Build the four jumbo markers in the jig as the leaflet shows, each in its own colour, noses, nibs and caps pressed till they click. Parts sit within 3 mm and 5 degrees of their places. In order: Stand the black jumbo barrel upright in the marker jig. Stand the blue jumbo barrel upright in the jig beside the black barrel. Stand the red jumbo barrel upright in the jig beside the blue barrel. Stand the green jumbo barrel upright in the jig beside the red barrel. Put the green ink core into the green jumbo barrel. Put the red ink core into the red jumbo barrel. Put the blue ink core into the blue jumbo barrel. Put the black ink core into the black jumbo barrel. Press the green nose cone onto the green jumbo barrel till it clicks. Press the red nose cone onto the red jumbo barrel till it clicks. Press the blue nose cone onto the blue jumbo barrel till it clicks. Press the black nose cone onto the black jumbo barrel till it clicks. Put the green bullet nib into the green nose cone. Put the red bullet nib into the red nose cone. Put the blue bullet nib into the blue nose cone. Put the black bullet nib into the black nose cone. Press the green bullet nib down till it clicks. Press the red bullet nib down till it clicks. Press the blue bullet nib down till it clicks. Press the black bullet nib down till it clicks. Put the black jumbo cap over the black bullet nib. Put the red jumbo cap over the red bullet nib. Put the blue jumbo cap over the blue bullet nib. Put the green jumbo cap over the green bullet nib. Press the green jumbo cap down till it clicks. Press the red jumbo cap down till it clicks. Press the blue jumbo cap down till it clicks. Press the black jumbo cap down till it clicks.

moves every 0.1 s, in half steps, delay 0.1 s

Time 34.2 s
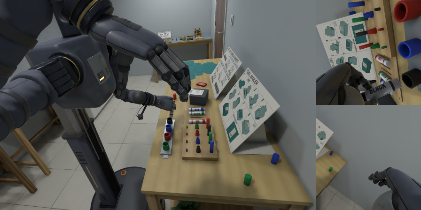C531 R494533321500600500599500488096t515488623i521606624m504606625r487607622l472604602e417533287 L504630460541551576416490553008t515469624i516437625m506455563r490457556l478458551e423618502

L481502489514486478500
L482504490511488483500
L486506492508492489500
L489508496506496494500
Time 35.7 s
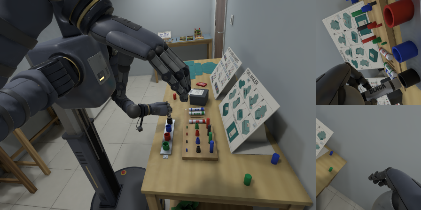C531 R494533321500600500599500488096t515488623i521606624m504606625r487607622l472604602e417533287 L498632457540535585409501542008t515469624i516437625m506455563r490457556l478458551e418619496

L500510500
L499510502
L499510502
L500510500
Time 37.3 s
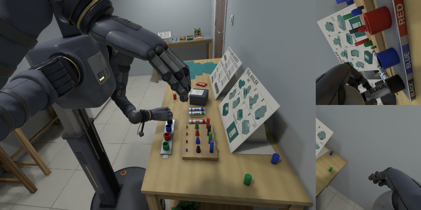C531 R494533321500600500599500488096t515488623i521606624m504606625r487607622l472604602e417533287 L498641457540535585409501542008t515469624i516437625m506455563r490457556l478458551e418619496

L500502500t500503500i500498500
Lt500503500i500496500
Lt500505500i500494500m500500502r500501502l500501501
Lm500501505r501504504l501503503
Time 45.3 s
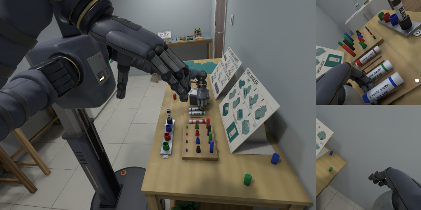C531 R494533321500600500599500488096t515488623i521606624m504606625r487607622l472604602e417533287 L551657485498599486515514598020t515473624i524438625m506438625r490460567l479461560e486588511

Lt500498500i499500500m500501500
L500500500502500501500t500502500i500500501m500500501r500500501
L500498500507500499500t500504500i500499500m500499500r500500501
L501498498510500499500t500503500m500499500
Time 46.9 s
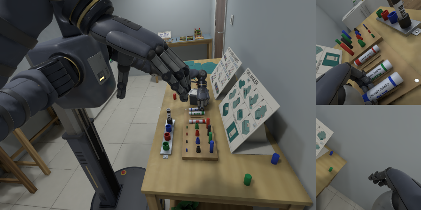C531 R494533321500600500599500488096t515488623i521606624m504606625r487607622l472604602e417533287 L551657485499600491515509598017t515470624i523438626m506438626r490460563l478461557e485589512

Li499510497l501499498
Lr500500497l500500498
L500498500l500500498
L500488500
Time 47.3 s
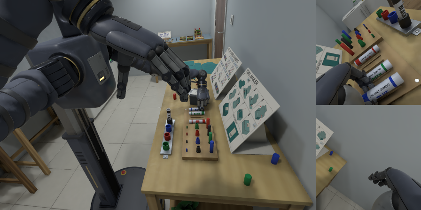C531 R494533321500600500599500488096t515488623i521606624m504606625r487607622l472604602e417533287 L551657485499600491515509598017t515471624i524439625m507438626r490460561l479460555e485589512

L500476500t502482495r500499497l500499498
L496456498500500496500
L489440494500498491500
L479440489502496480500r499499499l500499498
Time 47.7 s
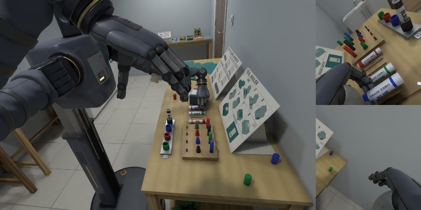C531 R494533321500600500599500488096t515488623i521606624m504606625r487607622l472604602e417533287 L552653485499600491515509599017t515471624i524439625m507439625r490459558l479459553e483589515

L471448482502494471500
L463456475499494468500
L461462472499494465500r500498499
L457470470500494466500
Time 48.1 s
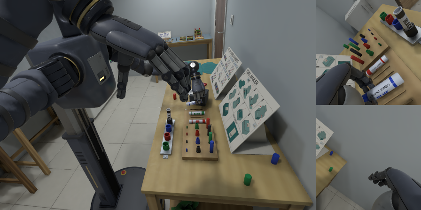C531 R494533321500600500599500488096t515488623i521606624m504606625r487607622l472604602e417533287 L546639481520598493512504599017t515471625i524439625m507439625r490458557l478458551e468594527

L455474469500496466500
L455478466499496465500
L453482465499494465500
L453484465501494464500
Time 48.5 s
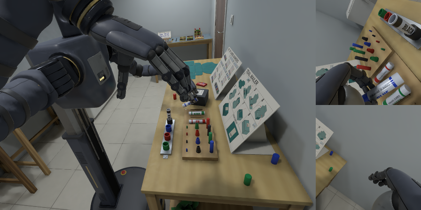C531 R494533321500600500599500488096t515488623i521606624m504606625r487607622l472604602e417533287 L538633474545589495508501600017t515471625i524439625m507439625r490457556l478458551e451596535

L453486465501494464500
L453490465500494466500
L453492465500494466500
L453494465501494464500e412530468
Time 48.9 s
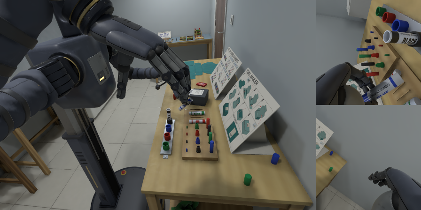C531 R494533321500600500599500488096t515488623i521606624m504606625r487607622l472604602e417533287 L528629467568574499503498600017t515471625i524439625m507439625r490457556l478458551e434599536

L453496465501494464500e406530456
L453496465501494464500e404524450
L453498465501494464500e404518446
L453502465501494464500e406512442
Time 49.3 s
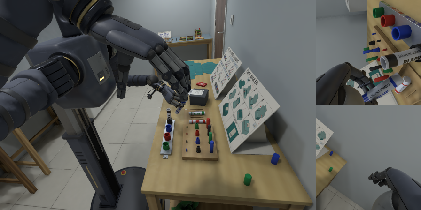C531 R494533321500600500599500488096t515488623i521606624m504606625r487607622l472604602e417532287 L518627459585552503498497600017t515471625i524439625m507439625r490457556l478458551e414605527

L453502465501494464500e411502442
L454504464500494466500e418496442
L456506464500494466500
L456508467500494466500
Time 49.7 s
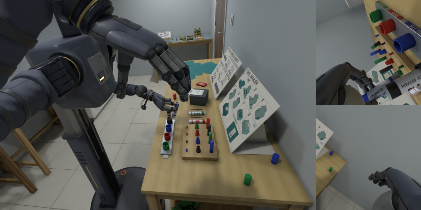C531 R494533321500600500599500488096t515488623i521606624m504606625r487607622l472604602e417533287 L509626452595531507493498600017t515471625i524439625m507439625r490457556l478458551e394606514

L455510466502496467500
L457510465501496473500
L462512470501496482500
L475514479500498491500
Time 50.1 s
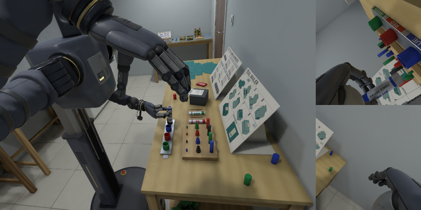C531 R494533321500600500599500488096t515488623i521606624m504606625r487607622l472604602e417533287 L499628443599504512488499599017t515471625i524439625m507439625r490457556l478458551e383604503

L487512491
L495506497
hold
hold
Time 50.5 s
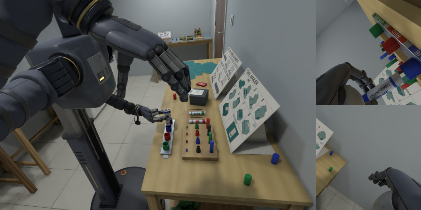C531 R494533321500600500599500488096t515488623i521606624m504606625r487607622l472604602e417533287 L495630440599500513487499599017t515471625i524439625m507439625r490457556l478458551e380603499

L500500500
hold
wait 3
L503502499498500499500
L503506499497500501500
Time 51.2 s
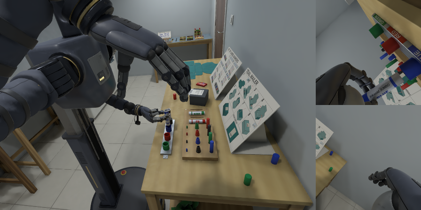C531 R494533321500600500599500488096t515488623i521606624m504606625r487607622l472604602e417533287 L495630440599500513487499599017t515471625i524439625m507439625r490457556l478458551e380603499

L501508498
L500510500t503481494m499509497
L500510500
L500510500
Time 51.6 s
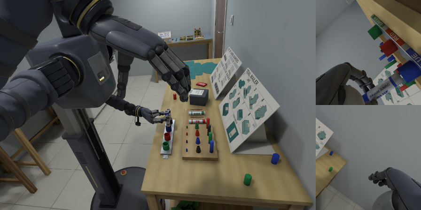C531 R494533321500600500599500488096t515488623i521606624m504606625r487607622l472604602e417533287 L495632440599501513487500599017t515471625i524439625m507439626r490457556l478458551e381604499

L500510500
L500510500
L500510500
L500510500
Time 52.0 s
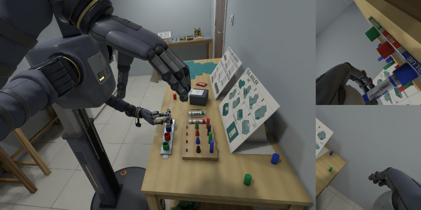C531 R494533321500600500599500488096t515488623i521606624m504606625r487607622l472604602e417533287 L495634440599501513487500599017t516471624i524439625m507439626r490457556l478458551e381604499

L500510500
L500510500
L498510499
L500510500
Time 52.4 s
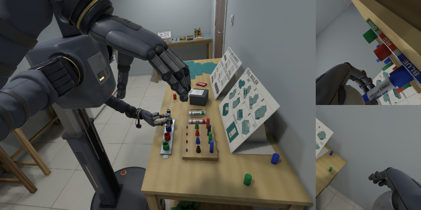C531 R494533321500600500599500488096t515488623i521606624m504606625r487607622l472604602e417533287 L495636440599501513487500599017t516471624i524439625m507439626r490457556l478458551e382605499

L500510500
L500510500
L500510500
L500510500t501490498i499504499m500505499
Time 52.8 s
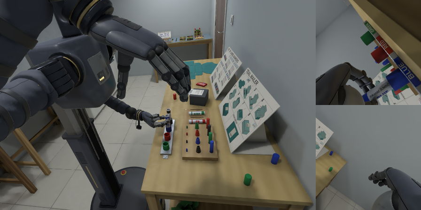C531 R494533321500600500599500488096t515488623i521606624m504606625r487607622l472604602e417533287 L495639440599501513487500599017t516471624i524439625m507439626r490457556l478458551e383605498

L500510500t501500500i500500501m500501500
L500508500t500502500i500499500m500499500
Lt500503500i500497500m500497500
Lt500503499i500496499m500496499
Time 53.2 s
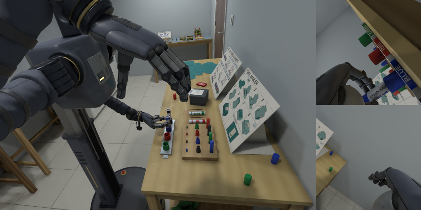C531 R494533321500600500599500488096t515488623i521606624m504606625r487607622l472604602e417533287 L495640440599500513487501599021t515473625i524438626m507438626r490457556l478458551e383606498

Lt500503499i500494499m500493499r500501502l500501501
Lt500501500i500496500m500495499r500504504l501502505
Lt500499500m500497500r500501505l500501504
L500490500r500501503l501502504
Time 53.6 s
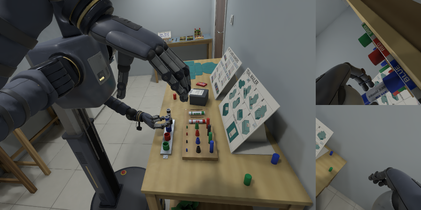C531 R494533321500600500599500488096t515488623i521606624m504606625r487607622l472604602e417533287 L495641440599501513487501599029t515476624i524432625m507431625r490459559l478460553e383606498

L499476502m500501500r500499505l500501504
L499458502l501501504
L500444500
L502436501499500502500r500500502
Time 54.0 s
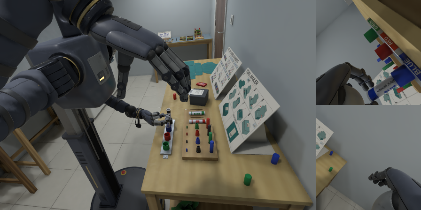C531 R494533321500600500599500488096t515488623i521606624m504606625r487607622l472604602e417533287 L495634440599501513487500599028t515474624i524432626m507432626r490459564l479461558e382604499

L504434500499500506500l500500501
L514440503500504516500r500501501
L526450507500506525500r500501501
L537464511499506531500e537522511
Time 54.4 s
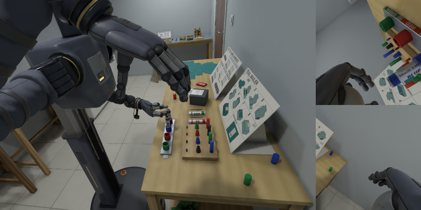C531 R494533321500600500599500488096t515488623i521606624m504606625r487607622l472604602e417533287 L496622440599507512488500599027t515474624i524432626m507432626r490459565l479461559e380602500

L543476512500506534500e554534505
L547488510500506534500
L549496511499506536500
L548504512499506536500
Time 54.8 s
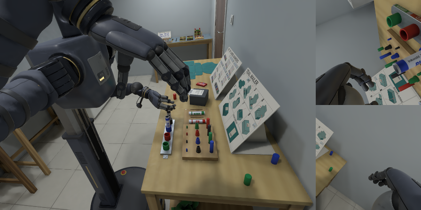C531 R494533321500600500599500488096t515488623i521606624m504606625r487607622l472604602e417533287 L507617443594535507494498600027t515474624i524432626m507432626r490460566l479461559e391609502

L550508513499506536500
L548512512499508536500
L546514511501508537500e602512510
L548516512501506537500e597508502
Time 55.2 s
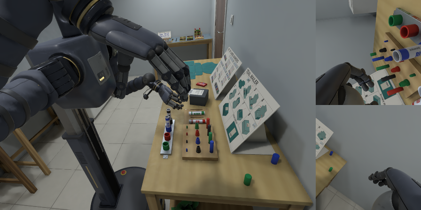C531 R494533321500600500599500488096t515488623i521606624m504606625r487607622l472604602e417533287 L517620446581559501500498600027t515474624i524432626m507432626r490460566l479461559e414615506

L547518510499506536500
L544522510500506534500
L544522510500506534500
L544524510499506536500
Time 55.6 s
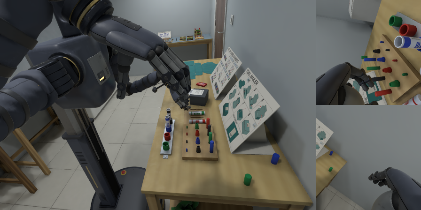C531 R494533321500600500599500488096t515488623i521606624m504606625r487607622l472604602e416533287 L526625448562578498505499600027t515474624i524432626m507432626r490460566l479461559e435616508

L544526510499506536500
L543528510500508534500
L541528509500508534500
L540530510499506536500e570480476
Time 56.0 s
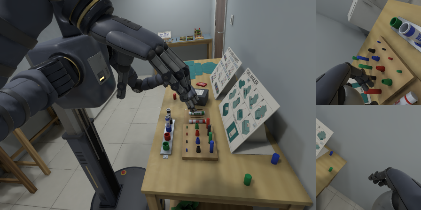C531 R494533321500600500599500488096t515488623i521606624m504606625r487607622l472604602e416533287 L535631450538592494510502599027t515474624i524432626m507432626r490460566l479461559e453612507

L538532509499506536500
L537534507500506534500
L536536506501506532500
L528540506500504525500
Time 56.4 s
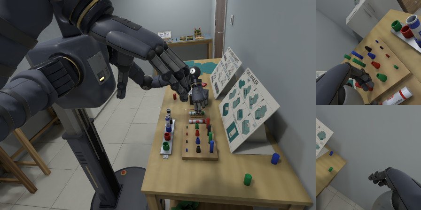C531 R494533321500600500599500488096t515488623i521606624m504606625r487607622l472604602e417533287 L542638452515599492513506599027t515474624i524432626m507432626r490460566l479461559e469607502

L522540505501502519500
L511532504500502512500
L504522502
L500512500500500500500
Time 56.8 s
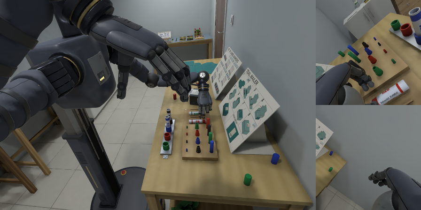C531 R494533321500600500599500488096t515488623i521606624m504606625r487607622l472604602e417533287 L546646453499600491515509598027t515474624i524432626m507432626r490460566l479461559e478601497

hold
hold
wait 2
L502508501
L502518501
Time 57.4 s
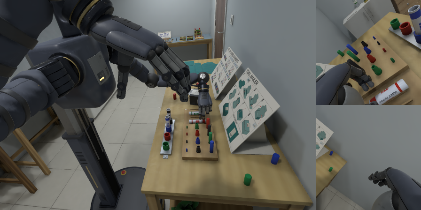C531 R494533321500600500599500488096t515488623i521606624m504606625r487607622l472604602e417533287 L546648453499600491515509598027t515474624i524432626m507432626r490460566l479461559e478601497

L500530500
L500536500
L500530500
L499518502t500497500i500505500m500505500
